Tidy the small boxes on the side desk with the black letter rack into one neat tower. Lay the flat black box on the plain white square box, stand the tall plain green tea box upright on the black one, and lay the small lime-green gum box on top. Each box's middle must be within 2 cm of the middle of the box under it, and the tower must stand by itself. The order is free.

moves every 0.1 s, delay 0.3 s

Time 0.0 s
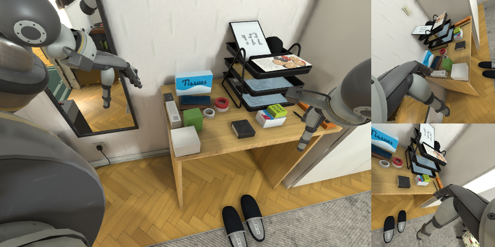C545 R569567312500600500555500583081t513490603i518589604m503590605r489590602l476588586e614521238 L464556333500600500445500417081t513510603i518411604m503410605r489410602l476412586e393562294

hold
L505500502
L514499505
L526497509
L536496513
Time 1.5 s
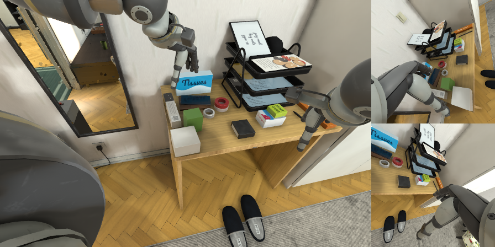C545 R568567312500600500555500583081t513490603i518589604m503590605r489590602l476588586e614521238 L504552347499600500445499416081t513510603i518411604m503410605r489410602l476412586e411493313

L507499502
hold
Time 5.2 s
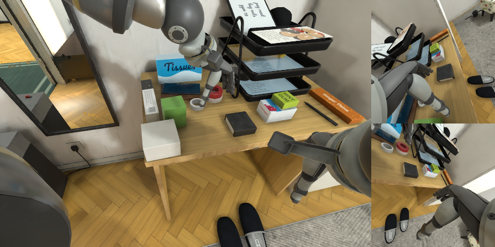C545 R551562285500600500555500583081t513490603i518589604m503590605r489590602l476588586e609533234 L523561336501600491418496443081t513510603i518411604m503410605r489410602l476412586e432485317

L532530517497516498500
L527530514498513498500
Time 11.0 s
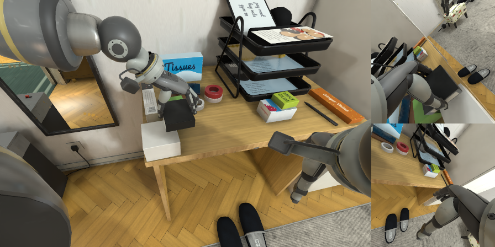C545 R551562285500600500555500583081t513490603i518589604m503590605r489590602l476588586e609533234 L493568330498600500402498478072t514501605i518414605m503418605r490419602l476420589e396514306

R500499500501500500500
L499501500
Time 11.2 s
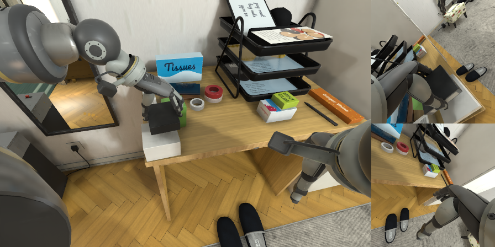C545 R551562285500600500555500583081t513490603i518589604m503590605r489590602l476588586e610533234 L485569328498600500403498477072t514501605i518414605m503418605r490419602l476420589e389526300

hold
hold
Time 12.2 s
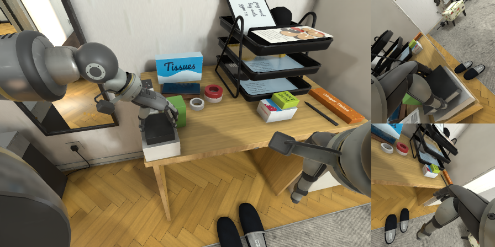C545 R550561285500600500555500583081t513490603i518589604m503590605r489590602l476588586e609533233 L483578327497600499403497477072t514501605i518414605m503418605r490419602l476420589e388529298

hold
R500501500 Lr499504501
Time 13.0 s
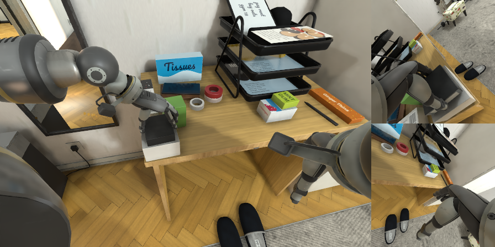C545 R550562285500600500555500583081t513490603i518589604m503590605r489590602l476588586e609533233 L483579328498600499403498477074t514503605i518414605m503418605r489419602l476420590e388530298

L500499500t500502500m500496500r500496500l500494497
L500492501t500506499i500499500m500494500r500494500
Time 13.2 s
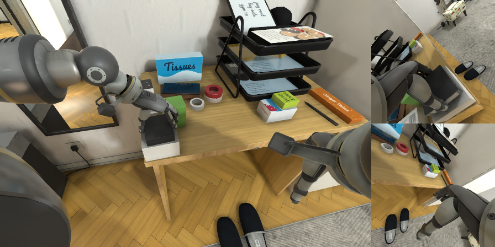C545 R550562285500600500555500583081t513490603i518589604m503590605r489590602l476588586e609533233 L483579328498600499403498477076t513504605i518414605m503418605r490418602l477421590e388530298

L501483503i500499500r500494500l499495497
L504475510i500499500l499495497
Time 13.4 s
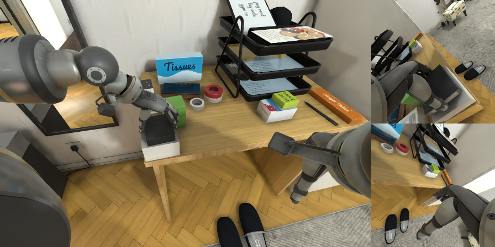C545 R550562285500600500555500583081t513490603i518589604m503590605r489590602l476588586e609533233 L483579328498600499403497477077t513504605i518413605m503416605r490417602l477420590e388530298

L506473518500499500500l499494497
L510477530500498500500t499501500i500499500
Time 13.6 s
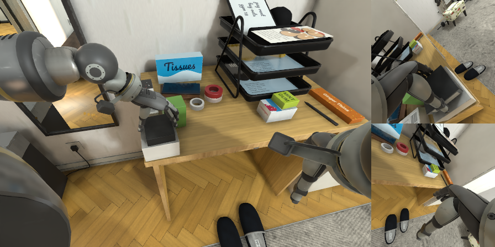C545 R550562285500600500555500583081t513490603i518589604m503590605r489590602l476588586e609533233 L483577328497600499403497477081t513508604i518412605m503412605r490412602l477418589e388530298

L514484539500497500500
L515493542500497500500
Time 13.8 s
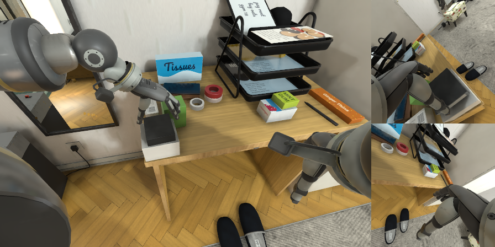C545 R550562285500600500555500583081t513490603i518589604m503590605r489590602l476588586e609533233 L484571331498600499403497476081t513510604i518412604m503411605r490410602l477416588e388527299

L513501538500498500500
L509508527
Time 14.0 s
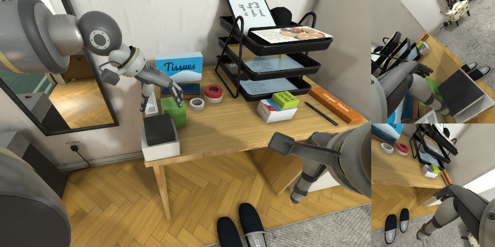C545 R550562285500600500555500583081t513490603i518589604m503590605r489590602l476588586e609533233 L486566338497600499403497475081t513510603i518411604m503411605r490410602l476412586e392521302

L505512516
L502509507
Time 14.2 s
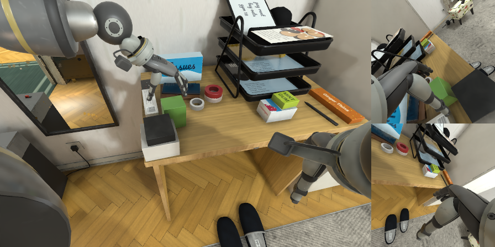C545 R550562285500600500555500583081t513490603i518589604m503590605r489590602l476588586e609533234 L489565347497600499404497473081t513510603i518411604m503411605r490410602l476412586e397512307

L500503502500499500500
hold
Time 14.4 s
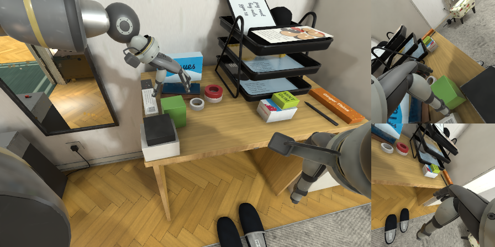C545 R550562285500600500555500583081t513490603i518589604m503590605r489590602l476588586e609533233 L491568352497600499404497472081t513510603i518411604m503411605r490410602l476412586e402508311

hold
R500500500 L500508499
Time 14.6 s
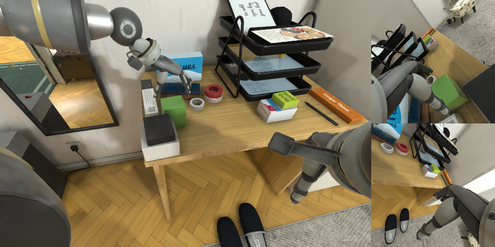C545 R550562285500600500555500583081t513490603i518589604m503590605r489590602l476588586e609533233 L492569353497600499404497472081t513510603i518411604m503411605r490410602l476412586e404508312

L500515499501501500500
L500519499
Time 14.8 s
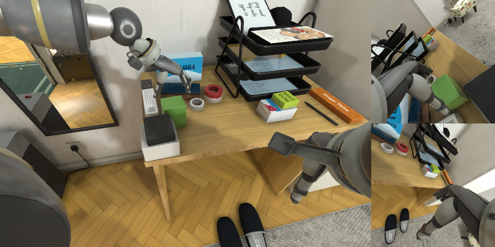C545 R550562285500600500555500583081t513490603i518589604m503590605r489590602l476588586e609533233 L491569353497600499404497471081t513510603i518411604m503411605r490410602l476412586e404508312

L500520500
L500517500
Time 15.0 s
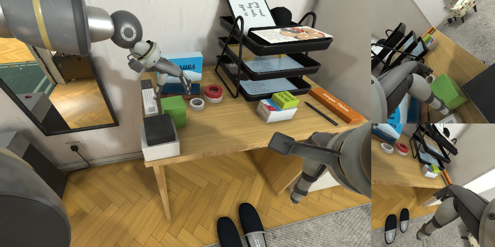C545 R550562285500600500555500583081t513490603i518589604m503590605r489590602l476588586e609533233 L491571353497600499404497472081t513510603i518411604m503411605r490410602l476412586e404508312

L500513500
L500506500
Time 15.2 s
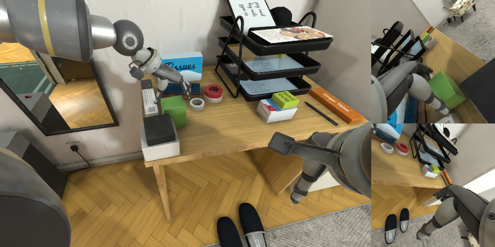C545 R550562285500600500555500583081t513490603i518589604m503590605r489590602l476588586e609533233 L491575353497600500404497472081t513510603i518411604m503411605r490410602l476412586e404509312

hold
L500500500
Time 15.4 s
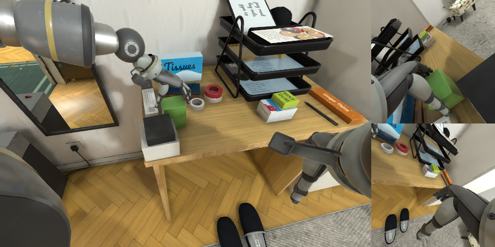C545 R550562284500600500555500583081t513490603i518589604m503590605r489590602l476588586e609533233 L491579353497600500404497472081t513510603i518411604m503411605r490410602l476412586e405509313

hold
Lt500497501i500504501m500501500r500502500l500501501
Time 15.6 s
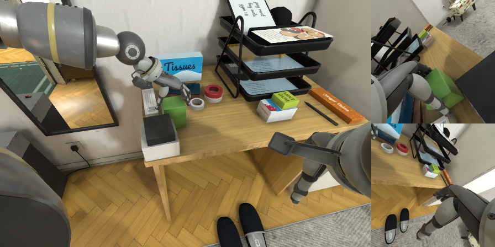C545 R550562285500600500555500583081t513490603i518589604m503590605r489590602l476588586e609533233 L491580353497600500404497472081t513510603i518411604m503411605r490410602l476412586e405510314

Lt500493501i500508501m500505500r500505500l500504502
Lt500491501i500510501m500508500r500508500l500506503
Lt500490500i500510500m500510500r500510500l500507504
Lt500491500i500505500m500511500r500510500
Lt500499500i500501500m500499500r500506500l500505502
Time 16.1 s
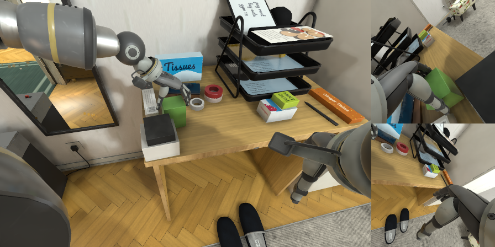C545 R550562285500600500555500583081t513490603i518589604m503590605r489590602l476588586e609533233 L491580353497600500404497472080t513507604i518416605m503412605r490412602l476414587e405510314

Lt500494501i500502501m500497500r499500500
Lt499488501i500505501m500498500r500501500
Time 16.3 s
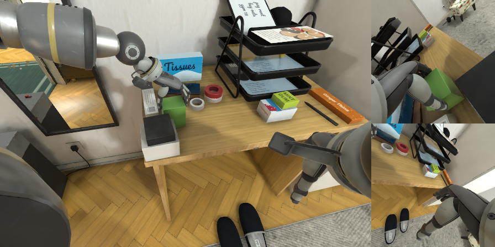C545 R550562285500600500555500583081t513490603i518589604m503590605r489590602l476588586e609533233 L491580353497600500404497472069t513501605i518421605m503419605r490419602l476418589e405510314

Lt499487501i500506501m500502500r500501500
L500498500t500488501i500508500m500503500
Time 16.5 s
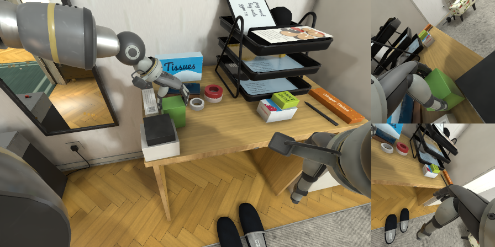C545 R550562285500600500555500583081t513490603i518589604m503590605r489590602l476588586e609533233 L491580353497600500404497472067t513502604i518422605m503421605r490422602l476421590e405510314

L500496500m500503500l501502501
L500490500i500508500
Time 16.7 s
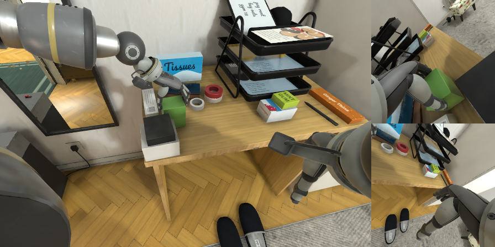C545 R550562285500600500555500583081t513490603i518589604m503590605r489590602l476588586e609533233 L491580353497600500404497472067t513500605i518421606m503419605r489421602l476423591e405510314

L500482500
L500471500t500488500
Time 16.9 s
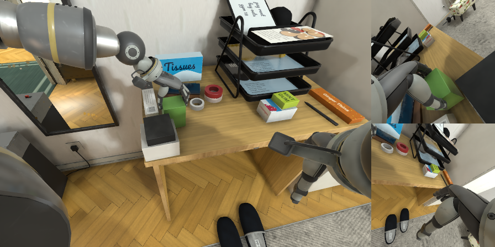C545 R550562285500600500555500583081t513490603i518589604m503590605r489590602l476588586e609533233 L491580353497600500404497472066t513499605i518421606m503420605r489421602l476423591e405510313

L500463499
L500457499
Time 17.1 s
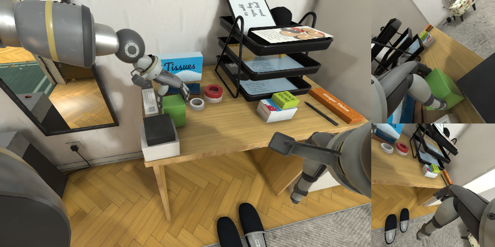C545 R550562284500600500555500583081t513490603i518589604m503590605r489590602l476588586e609533233 L491578353497600500404497472066t513499605i518422605m503421605r489421602l477423591e405509313

L499453498
L498452495
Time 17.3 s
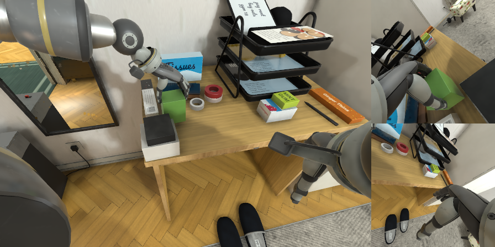C545 R550562284500600500555500583081t513490603i518589604m503590605r489590602l476588586e609533233 L491572353497600500404497472066t513499605i518422605m503421605r489421602l477424591e404508312

L497453491
L495458484
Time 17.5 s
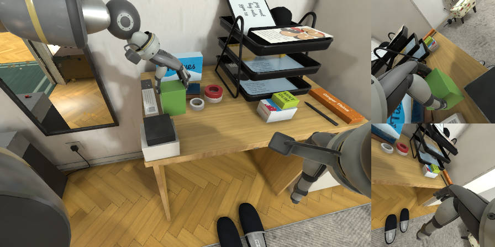C545 R550562285500600500555500583081t513490603i518589604m503590605r489590602l476588586e609533233 L492563353497600500404497472065t513499605i518422605m503421605r489421602l477424591e403506311

L492466475
L489489467
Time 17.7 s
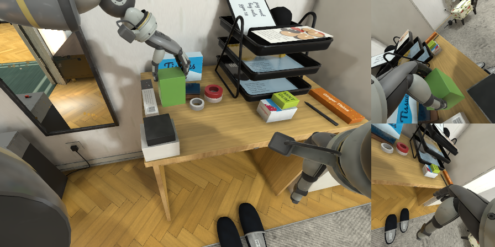C545 R550562285500600500555500583081t513490603i518589604m503590605r489590602l476588586e609533233 L491552352497600500404497472065t513499605i518422605m503421605r489421602l477424591e402504309

L487511463
L488523466499501500500
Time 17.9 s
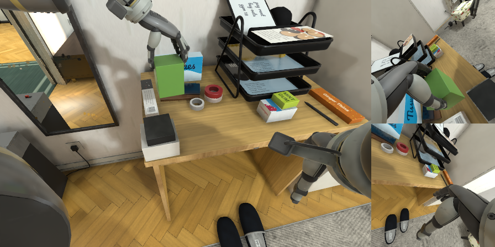C545 R550562285500600500555500583081t513490603i518589604m503590605r489590602l476588586e609533233 L490542349497600500404497472065t513499605i518422605m503421605r489421602l477424591e400503307

L491524472i499508501r501503500l499500500
L494521480
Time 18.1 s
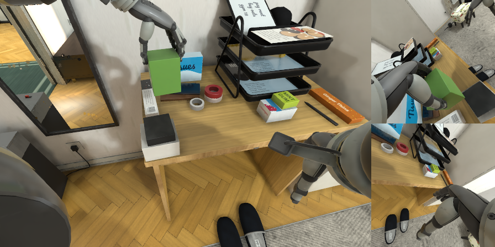C545 R550562285500600500555500583081t513490603i518589604m503590605r489590602l476588586e609533234 L488539342497600500404497472065t513499605i518422605m503421605r489421602l477424591e396506305

L496517487500500500500
L498510494
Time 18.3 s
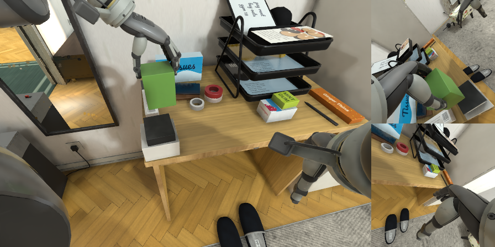C545 R550562284500600500555500583081t513490603i518589604m503590605r489590602l476588586e609533233 L485544334497600500404497473065t513499605i518422605m503421605r489421602l477424591e392515302

hold
L500500500
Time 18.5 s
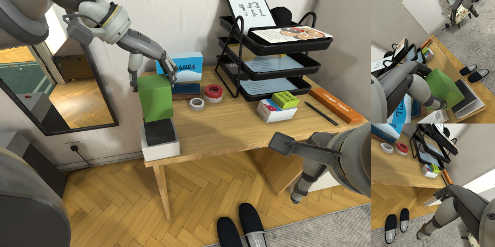C545 R550562285500600500555500583081t513490603i518589604m503590605r489590602l476588586e609533233 L483549329497600500404497473065t513499605i517422605m503421605r490421602l476425592e390521300

Ll501499499
L500501500
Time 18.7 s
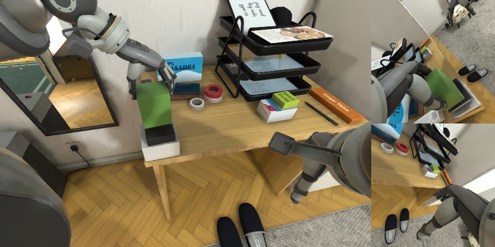C545 R550562284500600500555500583081t513490603i518589604m503590605r489590602l476588586e609533233 L483551327498600500404498473065t513499605i517422605m503421605r490421602l476425592e389525299

L500505500
L500510500500501500500
L500512501
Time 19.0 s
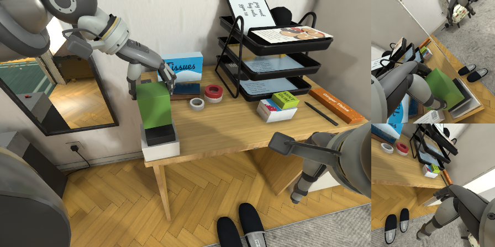C545 R550562285500600500555500583081t513490603i518589604m503590605r489590602l476588586e609533233 L483551327498600500404497473065t513499605i517422605m503421605r490421602l476425592e389525299

L500512500500501500500
L500509500
